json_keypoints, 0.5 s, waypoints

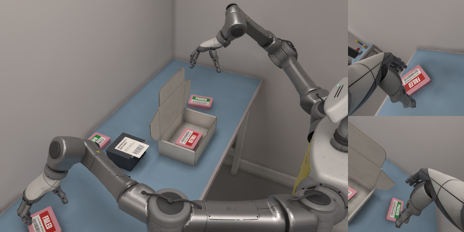R 614 -299 252, 0 0 -100, 100 0 0, 104, tips 9 -10 133, 25 112 135, 7 113 135, -11 113 131. L 826 485 91, -2 -2 -100, -52 -85 2, 93, tips 10 4 134, 25 -106 135, 6 -106 136, -11 -106 131. Base. Camera 223 804 884, 35 -71 -61, -90 -44 0
{"right": {"points": [614.6, -298.9, 372.3, 552.5, -299.0, 252.4, 676.2, -299.0, 252.2], "thumb": [8.8, -10.0, 133.1], "index": [24.9, 112.2, 134.9], "middle": [6.5, 112.7, 135.3], "ring": [-11.4, 113.1, 131.3]}, "left": {"points": [828.3, 486.5, 210.7, 796.4, 436.2, 92.1, 855.8, 532.9, 89.4], "thumb": [9.7, 3.9, 133.6], "index": [24.8, -106.0, 135.3], "middle": [6.5, -105.6, 135.7], "ring": [-11.2, -106.5, 131.0]}, "base": [0.0, 0.0, 0.000]}

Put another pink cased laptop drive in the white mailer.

{"right": {"points": [614.5, -299.8, 372.3, 552.2, -299.7, 252.5, 675.9, -299.6, 252.1]}, "left": {"points": [850.2, 505.3, 209.2, 823.0, 455.7, 89.1, 877.4, 555.5, 89.4], "thumb": [9.4, 3.7, 133.6], "middle": [6.4, -105.0, 135.7]}, "base": [0.1, 0.1, 0.000]}
